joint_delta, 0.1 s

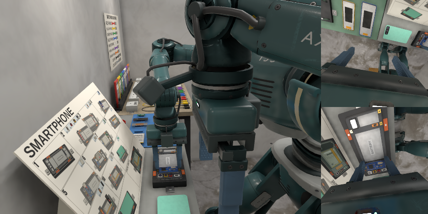R joints 97 16 -107 109 -88 70 2, 358 5 859, -1 5 -100, -100 -1 1, 55. L joints 140 79 -112 129 114 -105 52, 300 315 1051, 0 0 -100, 0 -100 0, 110. Torso joints 344. Base. Camera 368 562 1248, 1 -94 -35, -100 1 -5

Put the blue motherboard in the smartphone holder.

R499499499502499499503494 B500500500
